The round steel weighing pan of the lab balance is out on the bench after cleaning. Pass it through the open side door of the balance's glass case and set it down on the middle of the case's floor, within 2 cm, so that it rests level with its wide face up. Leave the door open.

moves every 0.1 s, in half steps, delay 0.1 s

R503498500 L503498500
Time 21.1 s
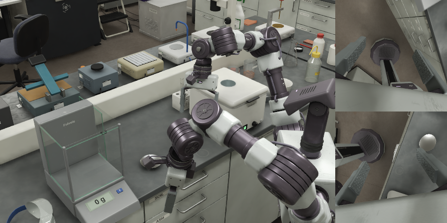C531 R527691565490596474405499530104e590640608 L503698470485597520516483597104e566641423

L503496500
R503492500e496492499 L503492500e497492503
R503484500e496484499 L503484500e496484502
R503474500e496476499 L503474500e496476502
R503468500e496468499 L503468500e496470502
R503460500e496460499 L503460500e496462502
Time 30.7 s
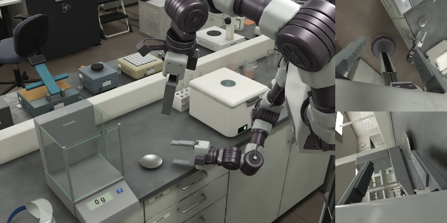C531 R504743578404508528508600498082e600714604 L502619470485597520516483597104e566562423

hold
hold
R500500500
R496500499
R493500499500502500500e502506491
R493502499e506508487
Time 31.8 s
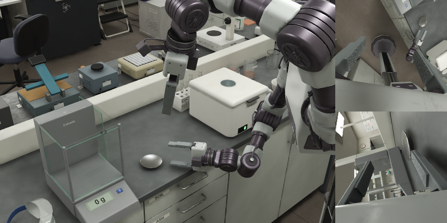C531 R500744578405508530508600498082e601716599 L502619470485597520516483597104e566562423

R493504499e505508486
R493502499e502508486
R491502498500502500500e502506486
R493502499e502506483
R491504498e502506483
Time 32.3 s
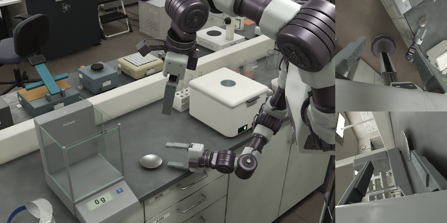C531 R498745577405509531508600497082e602718596 L502619470485597520516483597104e566562424

R493502499500502500500e502506486
R493502499e502506483
R494502498500502500500e500506484
R497504500e499504489
R500506500
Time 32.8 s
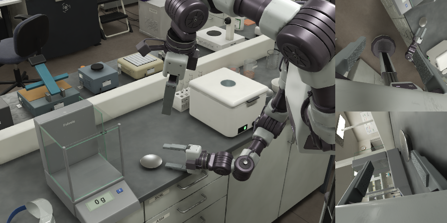C531 R496746577406509533508600497082e603719592 L502619470485597520516483597104e566562424

R502506501 L504498501
R502506501
R503506500
R503498500
hold
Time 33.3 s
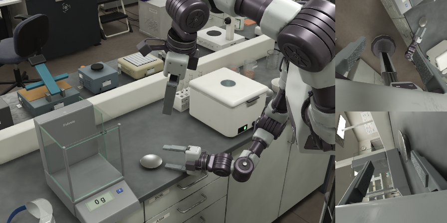C531 R496747577406508533508600497081e603719591 L503619470485597520516483597104e566562423

hold
hold
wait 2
R492500503
R482500508
R475500510
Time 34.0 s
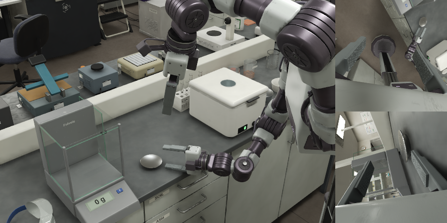C531 R495747577406509533508600497081e603719592 L503619470485597520516483597104e566562423

R475500510
R476500509
R482500508
R489500506
hold
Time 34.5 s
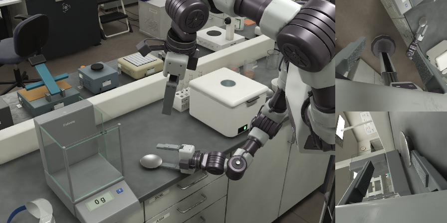C531 R489747579406509533508600497081e599719592 L502619470485597520516483597104e566562424

hold
hold
R499500502500500497500
R496500502497500495490
R495502503497500492500
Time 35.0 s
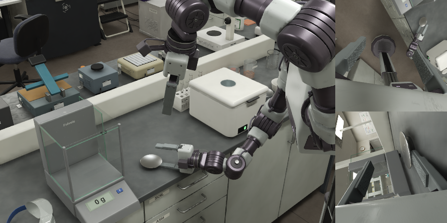C531 R488747580406511533511599496080e598718592 L503619470485597520516483597104e566562424

R495502503498500493479
R497502503498500493500
R499502502498500493482
R499504502497500492500
R499504502497500492482
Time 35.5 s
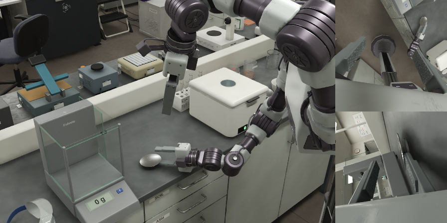C531 R487749580407518532518598494048e598718594 L502619470485597520516483597104e566562423

R499504502497500492500
R499504502498500493482
R499506502498500493500
R500508500497500492482
R503510500497500492500
